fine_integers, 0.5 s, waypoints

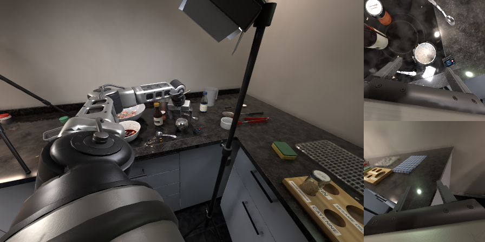R 224 -562 131, 95 5 -31, 5 -100 0, 62. L 440 583 111, 24 22 -94, 67 -74 0, 109. Base. Head 55 32. Camera 92 74 473, 49 69 -53, 82 -57 0
22393,-56159,13127,-25187,-562,-18257,6211,43996,58335,11070,-27793,-10788,-4742,10887,0,0,0,9597,5591

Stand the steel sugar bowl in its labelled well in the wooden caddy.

22384,-56171,13122,-25188,-559,-18258,6210,44360,59208,10888,-27655,-10940,-4852,10887,-4,0,1,9597,5591
